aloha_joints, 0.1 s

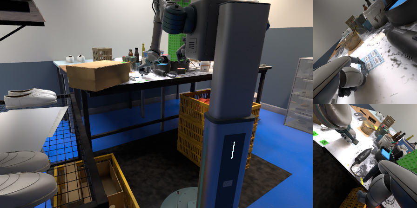R joints 55 30 124 105 -99 -105 66, 531 -18 919, -15 -7 -99, 89 43 -17, 10, tips 15 27 122, 15 68 123, 7 37 87, -9 31 78, -18 32 70. L joints 118 -5 -1 90 58 22 -43, 636 228 800, 7 4 -100, -90 -43 -8, 0, tips 33 -78 94, 29 -109 116, 5 -29 74, -8 -26 69, -19 -28 65. Torso joints 806. Camera -800 504 1083, 92 -23 -32, -24 -97 1
[2.057, -0.085, -0.016, 1.569, 1.008, 0.389, -0.747, 0.00, 0.033, -0.078, 0.094, 0.029, -0.109, 0.116, 0.005, -0.029, 0.074, -0.008, -0.026, 0.069, -0.019, -0.028, 0.065, 0.966, 0.523, 2.162, 1.828, -1.722, -1.837, 1.151, 0.11, 0.015, 0.027, 0.122, 0.015, 0.068, 0.123, 0.007, 0.037, 0.087, -0.009, 0.031, 0.078, -0.018, 0.032, 0.070, 0.806]

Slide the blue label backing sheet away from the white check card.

[2.073, -0.036, 0.013, 1.616, 0.850, 0.406, -0.689, 0.00, 0.033, -0.078, 0.095, 0.029, -0.103, 0.118, 0.005, -0.029, 0.074, -0.009, -0.026, 0.069, -0.018, -0.029, 0.065, 0.967, 0.522, 2.161, 1.827, -1.722, -1.838, 1.152, 0.11, 0.016, 0.027, 0.122, 0.015, 0.068, 0.122, 0.007, 0.036, 0.086, -0.009, 0.031, 0.077, -0.018, 0.032, 0.070, 0.805]
